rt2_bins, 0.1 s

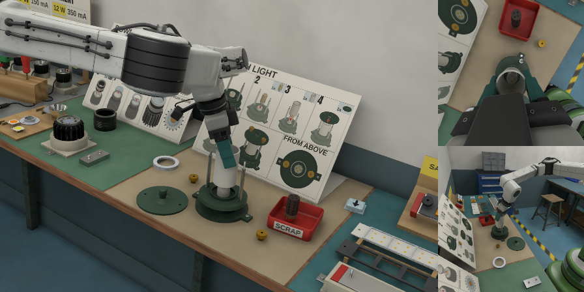R 732 -372 996, 15 -33 -93, -89 -46 2, 56. Camera -275 -771 1552, 83 35 -44, 43 -90 10

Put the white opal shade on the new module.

0 128 128 123 128 128 128 119
